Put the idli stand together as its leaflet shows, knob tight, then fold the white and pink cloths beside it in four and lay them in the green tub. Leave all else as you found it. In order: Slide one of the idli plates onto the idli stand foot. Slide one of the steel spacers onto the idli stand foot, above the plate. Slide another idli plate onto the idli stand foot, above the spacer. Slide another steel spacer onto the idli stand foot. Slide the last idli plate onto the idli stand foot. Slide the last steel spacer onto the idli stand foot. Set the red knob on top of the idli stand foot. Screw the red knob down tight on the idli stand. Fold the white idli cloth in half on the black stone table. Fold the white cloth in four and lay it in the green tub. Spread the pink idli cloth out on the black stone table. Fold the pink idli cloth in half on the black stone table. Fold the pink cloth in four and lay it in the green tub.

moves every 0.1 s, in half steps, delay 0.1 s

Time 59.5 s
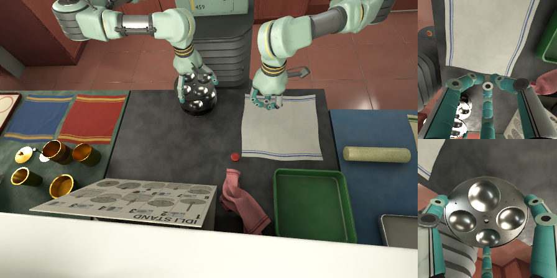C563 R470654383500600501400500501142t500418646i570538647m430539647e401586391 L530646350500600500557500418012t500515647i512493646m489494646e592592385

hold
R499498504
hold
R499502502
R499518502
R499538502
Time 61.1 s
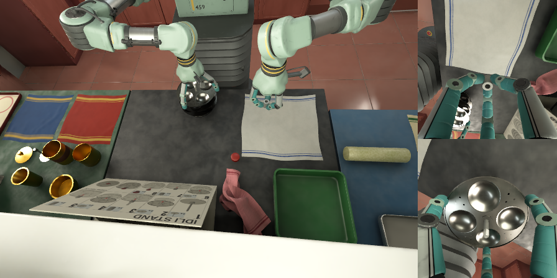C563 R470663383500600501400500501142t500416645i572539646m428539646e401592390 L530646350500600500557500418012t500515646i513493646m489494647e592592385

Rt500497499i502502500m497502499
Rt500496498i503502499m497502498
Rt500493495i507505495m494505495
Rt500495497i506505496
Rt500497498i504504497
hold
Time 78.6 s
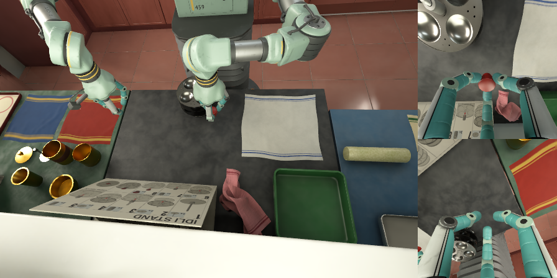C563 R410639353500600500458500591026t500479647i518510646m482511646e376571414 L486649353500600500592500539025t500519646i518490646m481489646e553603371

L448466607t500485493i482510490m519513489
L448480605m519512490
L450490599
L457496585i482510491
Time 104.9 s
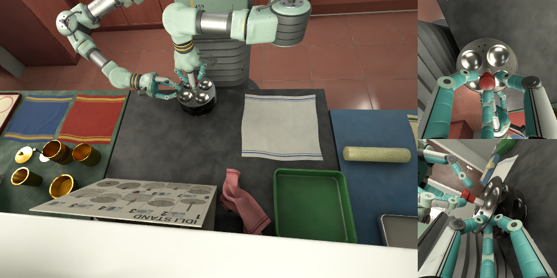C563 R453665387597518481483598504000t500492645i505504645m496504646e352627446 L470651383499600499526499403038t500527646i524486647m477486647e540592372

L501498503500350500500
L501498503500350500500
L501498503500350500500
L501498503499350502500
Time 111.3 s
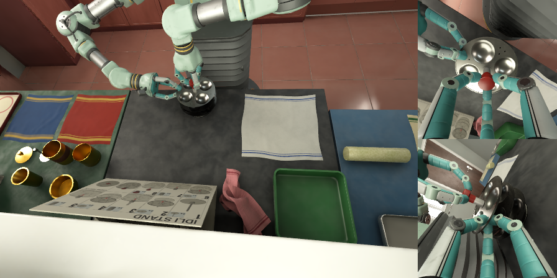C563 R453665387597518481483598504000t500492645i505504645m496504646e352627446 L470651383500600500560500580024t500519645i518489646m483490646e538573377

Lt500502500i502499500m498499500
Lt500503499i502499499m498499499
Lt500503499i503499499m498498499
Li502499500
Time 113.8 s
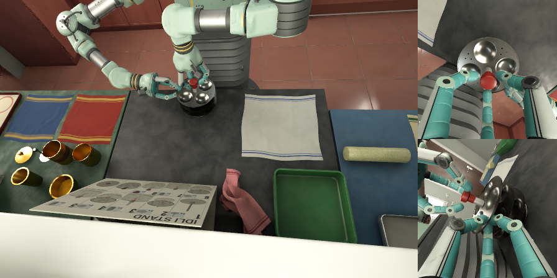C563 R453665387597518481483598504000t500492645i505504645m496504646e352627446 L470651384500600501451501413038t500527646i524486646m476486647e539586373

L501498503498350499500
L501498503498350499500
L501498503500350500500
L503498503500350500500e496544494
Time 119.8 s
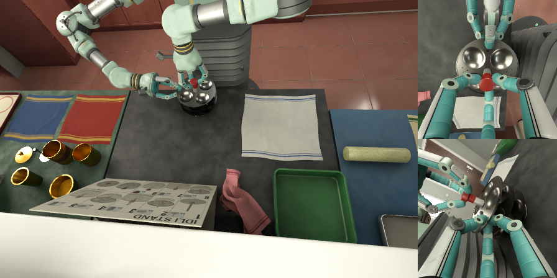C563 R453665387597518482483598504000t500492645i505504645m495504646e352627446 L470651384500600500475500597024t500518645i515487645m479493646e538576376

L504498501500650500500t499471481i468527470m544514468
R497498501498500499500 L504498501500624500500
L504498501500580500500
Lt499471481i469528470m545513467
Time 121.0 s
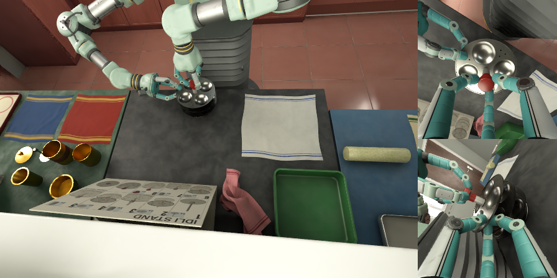C563 R453665387597517481483598503003t500489644i507506644m493505644e352628446 L470651383500600500560500580029t500519646i517483646m477492647e538573377

Rt500491502i511505503m489505502 Lt500509500i507499500m494495500
Rt500498501i505502501m495502501 Lt500510501i510499500m495494500
Ri501501500m499501500 Li509500500m497495500
Lt500504501i505501500m499497500
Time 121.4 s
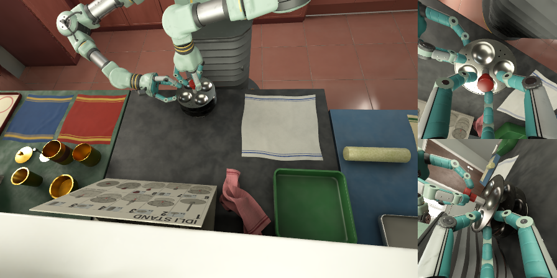C563 R453665387597517481483598503027t500478647i519511647m481511647e352627446 L470651384500600500560500580043t500529646i524483646m472487647e538573377

Lm500498500
R490496503 L502486501500484500500
R468496508 L502466501500454500500t500501500
R447494507501500503500 L504446501500424500500
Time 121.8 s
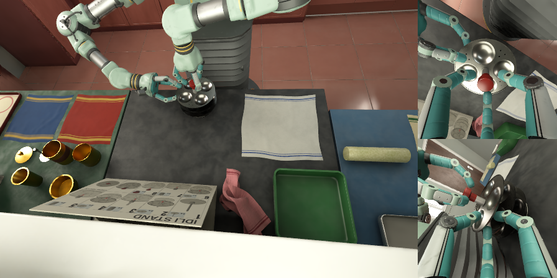C563 R452665387597517482483598503027t500479647i518511646m482511647e352627446 L470651383500600500557500582047t500531647i528484646m472484647e538573377

R439488504502502505500 L506436500500402500500
R449480499506502513500 L517440493500392500500e521480507
R469474491512506526500 L529452485500388500500
R488468485517508536500 L543468475500388500500
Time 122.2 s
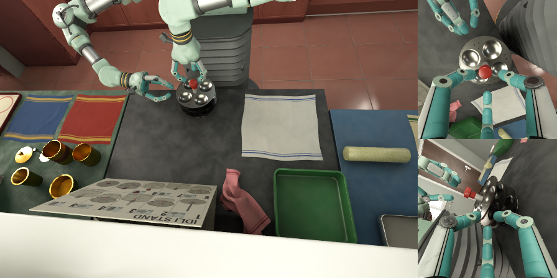C563 R442663388596522481479598505027t500479647i518511646m482511647e350623452 L472641383500600500504500600048t500532647i528484646m472484647e540568379

R501462479520512541500 L554480468500388500500
R507458475521512543500 L562490462500388500500
R509456474521512543500e508426454 L566494462500386500500e539508499
R512456472521512543500 L566496462498386499500e561510500
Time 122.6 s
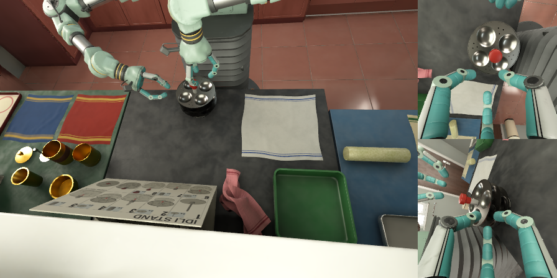C563 R441658384587545479458589518027t500479647i518511646m482511647e349613450 L480638377500600501442500582048t500532647i528484646m472484647e549568379

R512456472521514543500 L566496462498388499500e561510502
R513456470520514545500 L569496461498388499500
R513456470520514545500 L567496460500388500500
R513456470520514545500 L567496460500386500500
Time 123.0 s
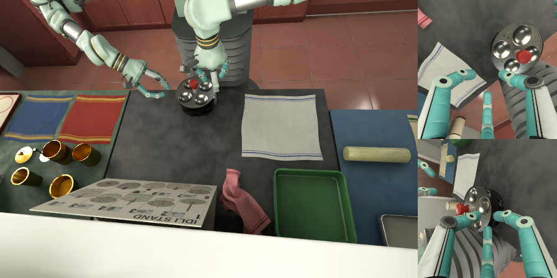C563 R443652379571568481439573531027t500479647i518511646m482511647e352600441 L491638370500600500404500528048t500532647i528484646m472484647e559569380

R510458472521514543500 L566496462500386500500
R512458472521512543500 L566496462500388500500
R514458473521512543500 L566496462500388500500
R514458471520512545500 L564496463498394499500
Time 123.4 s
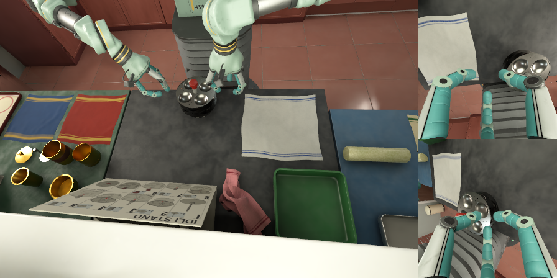C563 R444646374550585486426551544027t500479647i518511646m482511647e360586428 L502637363500600501407500463048t500532647i528484646m472484647e569571381

R514458471520512545500 L557496465498402499500
R514460473521512543500e597414435 L543496475498426499500
R514460473520512541500 L526496488500456500500
R511468481516510533500
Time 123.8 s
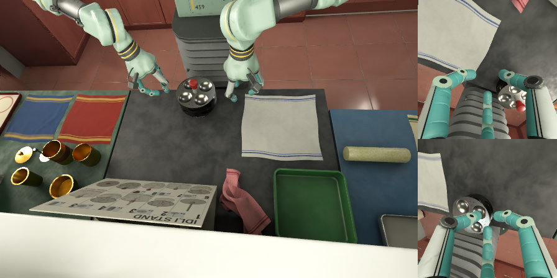C563 R445640369525597494419525554027t500479647i518511646m482511647e374571416 L511637357500600500439500421048t500532647i528484646m472484647e576573383

R507480487
R503492497503502510500 L499498502
R499496502
hold
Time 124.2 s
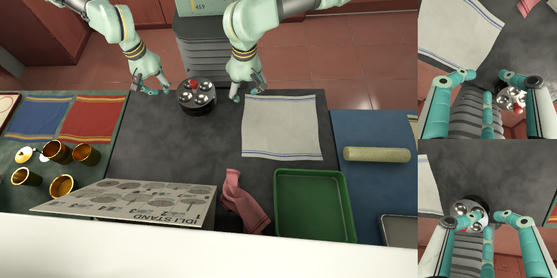C563 R446637367514599499419512558027t500479647i518511646m482511647e385563411 L512637357500600500442500418048t500532647i528484646m472484647e577573383

hold
hold
hold
B500506500
B501518500
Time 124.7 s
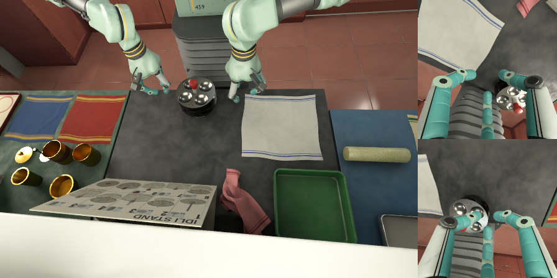C563 R446637367513599499419512558027t500479647i518511646m482511647e385562411 L512637357500600500442500418048t500532647i528484646m472484647e577573383

B502532500
B502544500
B502554500
B503561500
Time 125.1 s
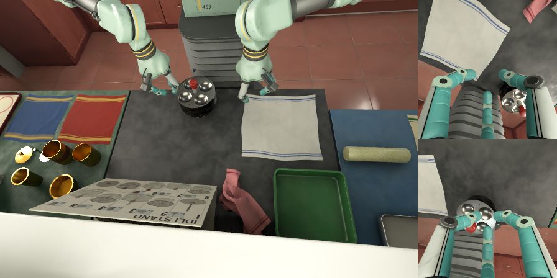C563 R456637365514599499419512558027t500479647i518511646m482511647e396562409 L522637355500600500442500418048t500532647i528484646m472484647e589573382

B503566500
B503568500
R497498501 B503567500
B503563501
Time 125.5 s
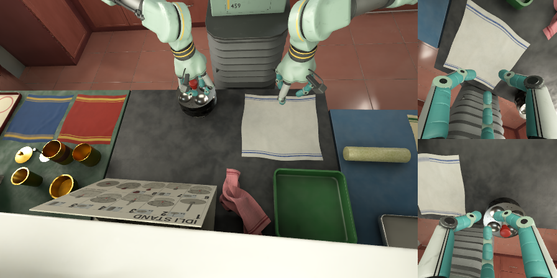C563 R483637362513599499419512558027t500479647i518511646m482511647e422563406 L549637352500600500442500419048t500532647i528484646m472484647e614573378

B502557501
B502548500
B501537500
B501524500
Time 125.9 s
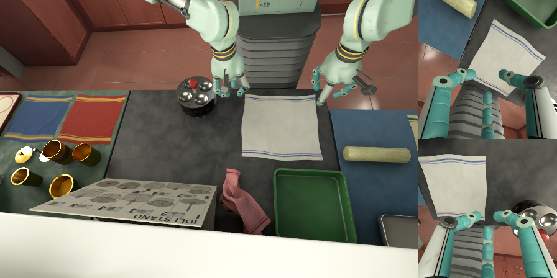C563 R508637358513599499419511558027t500479647i518511646m482511647e445563403 L574637348500600500442500418048t500532647i528484646m472484647e638573375

B500511500
hold
hold
hold
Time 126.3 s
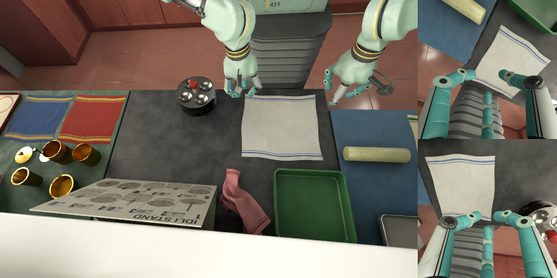C563 R513637358513599499419511557027t500479647i518511646m482511647e451563402 L579637348500600500442500418048t500532647i528484646m472484647e644573374

hold
hold
hold
hold
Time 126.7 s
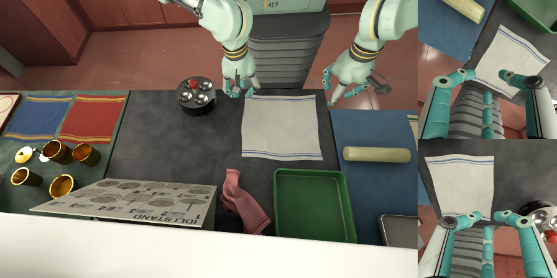C563 R513637358513599499419512558027t500479647i518511646m482511647e452563402 L579637348500600500442500418048t500532647i528484646m472484647e644573374

hold
R499518502501508504500t500497500i503501500m497501500 L501516503499502497500t500504500i503498500m497498500
R499540502501518509500t500488500i510506500m490505500 L506540502499502496500t500505500i504498500m496497500
R500570500501532515500t500485500i513507500m487507500 L509570503498504493500
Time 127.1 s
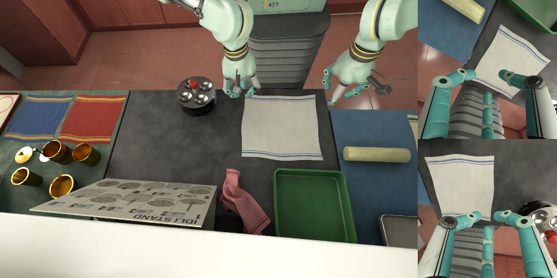C563 R513637358513599499419511558028t500478647i519511646m481511646e452563402 L579637348500600500442500419049t500533647i528484646m472484647e644573374

R501588498502542520500 L512590502499504491500
R499604497503548522500 L512604502498506489500
R501610498503550522500 L512610502498506487500
R498608499501548522500 L512608502498506489500
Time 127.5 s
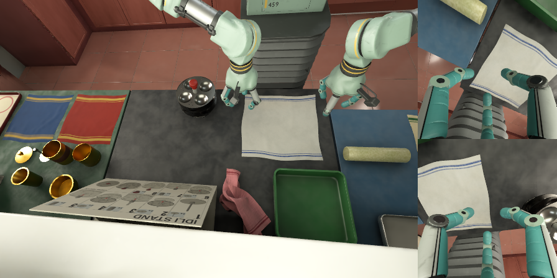C563 R512651357502600499433503574056t500463647i531518646m469518647e457566395 L581651348505600499440503420057t500537647i531482646m468481647e643580371

R498602499501546522500 L512600502498506489500
R498582499500538519500 L509582503499506491500
R500562500499530515500 L508562503498504493500
R499534502499518508500 L505534504
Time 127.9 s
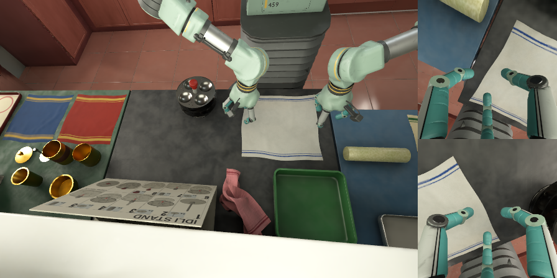C563 R512669357490599501456495589057t500463647i532518646m468518647e465574387 L583669348512599498437506422057t500537647i531482646m468481647e640589368

L503514503
R499502502
R499498502
L499498502
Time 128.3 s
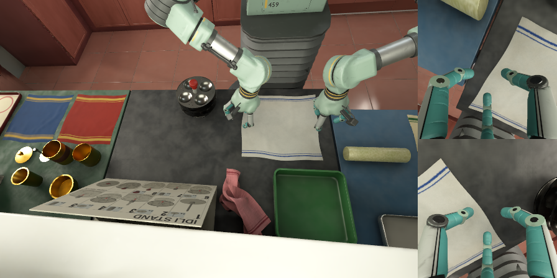C563 R512674357486599502463493593057t500463647i532518646m468518647e468577384 L584674348514599498437507423057t500537647i531482646m468481647e639592367

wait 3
R499498502 L497496501
hold
hold
L499498502
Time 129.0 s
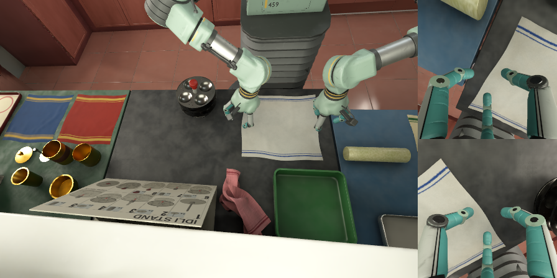C563 R511674357486599502463493593057t500463647i532518646m468518647e468577384 L583674348514599498437507423057t500537647i531482646m468481647e639592367

hold
R499496502
R499506502 L501506504
R501520504e499528491 L502520505
R502536505e496544488 L504536508
R502540505500502500500 L506542508
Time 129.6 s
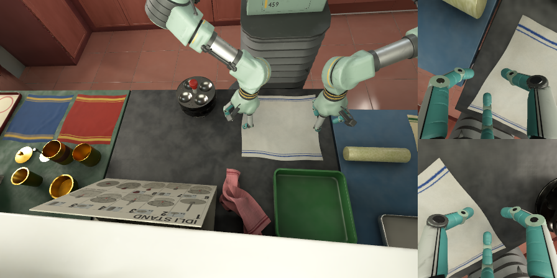C563 R511676357486599502463493593057t500463647i532518646m468518647e467578384 L583676348514599498437507423057t500537647i531482646m468481647e639592367

R501540503 L504542508
R501534503 L502536505
R501526503 L501526504500502500500
hold
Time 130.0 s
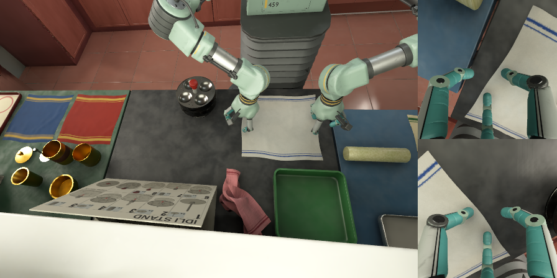C563 R512683357486599502464493593057t500463647i532518646m468518647e467585382 L584683349514599498437507423057t500537647i531482646m468481647e639597367

hold
hold
hold
R501502503t500505500i496498501m504498501 L499502502t500495500i496502500m503503500
R504502501i496498500m504498500 L497502501
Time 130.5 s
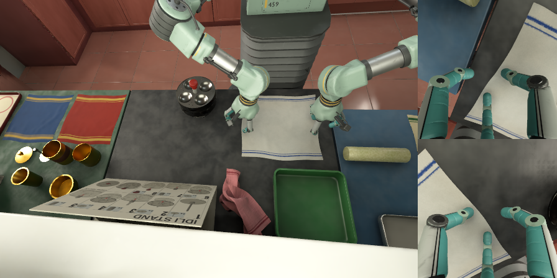C563 R512684357487599502464493593057t500463647i531518646m469518646e467586382 L584684349513599497436507423056t500536646i531482646m469482646e639598366

Rt500505500i496498500m504497500 L495502502t500495500m504503500
R504502501t500505500i495497500m504497500 L495502502t500496500i496502500m503502500
R506502502t500505500 L495502502t500496500m503502500
R508502503t500505500i496497500m503498500 L495502502t500496500i497502500m503502500
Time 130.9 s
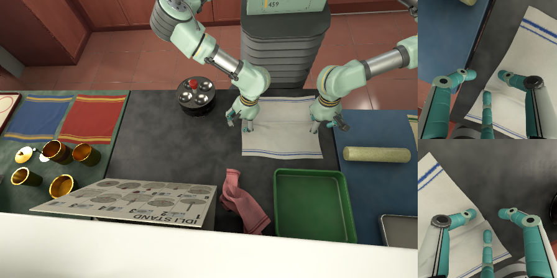C563 R512684356487599502464494593044t500470647i526515647m474515646e468586382 L583684349513599498436507423045t500530646i527485646m473484646e638599366

Rt500505500i496497500m503498501 L495502502t500496501i497502501m503503501
R508502503t500505500i495497500m503498501 L495502502t500496501i497502501
Rt500505500i495498500m503497500 L495502502t500496500i496502500m503503500
R506502502t500505500i495498500m503497500 L495504502t500495500i495503500m503503500
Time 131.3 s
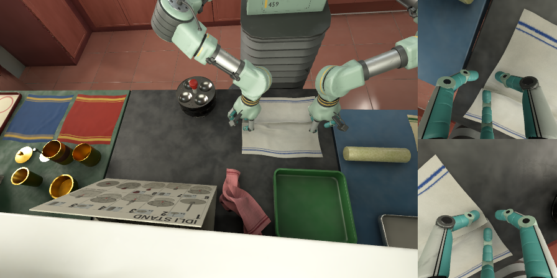C563 R514684357487599502464494593033t500476647i521512647m479513646e469586381 L582684349513599497436507423036t500524647i523487647m477485646e637599366

R506502502t500505500i495497500m503497500 L494504504t500495500i495503499m503503500
R506502502t500505500i496497500m503498501 Li495503500m503503501
R508502503t500505500i495497500m503498501 L494502504t500496501i495503500m502503501
Rt500504501i495497500m503498501 Lt500497501m502503501
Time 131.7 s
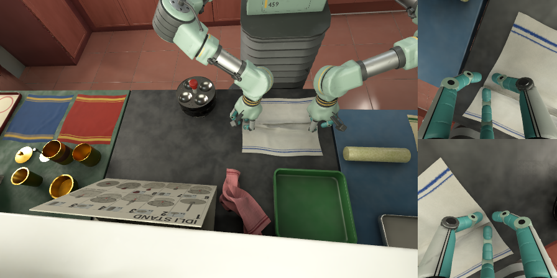C563 R515684356487599502464494593021t500482646i516509647m483511646e469587381 L581684350513599498436507423024t500518646i517490647m482487646e637599366

R504502501t500504500i495497499m503497500 Lt500496500i495503500m503504500
Rt500505500i495497499m503497500 L499504502t500495500i495503500m503504500
Rt500505500i495497500m504497500 Li495503500m503504500
Rt500505500m503497500 Lt500496500i495503499m503504500
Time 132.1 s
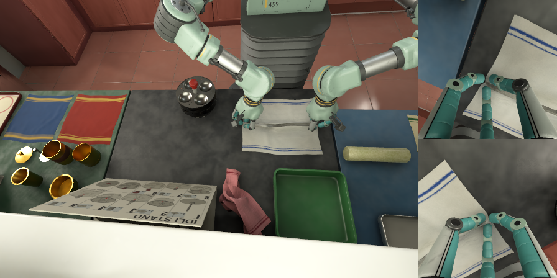C563 R515684356487599502464494593009t500488646i510506646m488508646e470587381 L580684350513599498436507423013t500511646i512493647m485490646e636599366

Rt500505500i496498500m503497500 Lt500496501i495503500m503503501
Rt500505500i494497499m504497500 Li495503500m503503501
Rt500506500i494496499m504497500 L501502503t500496501i496503500m503503501
Rt500501499i493496498m505496499 Lt500495500i494503499m504504500
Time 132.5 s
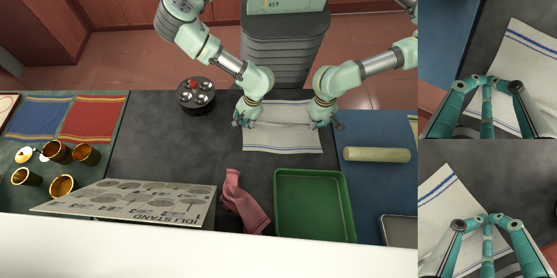C563 R515684356487599501464494593005t500491648i509505648m490507647e470587381 L580684350513599498436507423003t500507647i507496647m489492647e636599365

Rt500505498i494497497m504497498 Lt500494499i494503499m505504499
Rt500514493i483490489m514491491 Lt500498499i493504499m506505499
Rt500522488i474485481m523486484 Lt500493497i491505495m508506496
Rt500525484i470482475m528483478 Lt500484491i480511486m518512488
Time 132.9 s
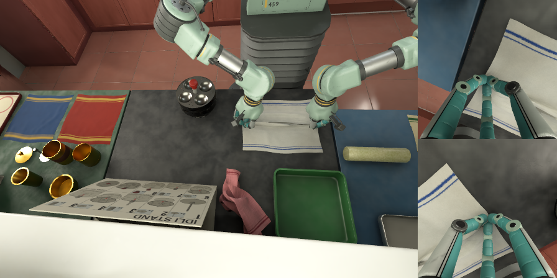C563 R515684356487599501464494593002t500492648i507505649m492507647e470587381 L580684350513599498436507423000t500506648i506497649m490493648e636599365

Rm526482479 Lt500477485i472516476m527516479
Rm521483481 Lt500475484i470517474m528518477
Lt500476484
R501490503 L502492501500498500500
R505470504501496496500 L497472501501494503500
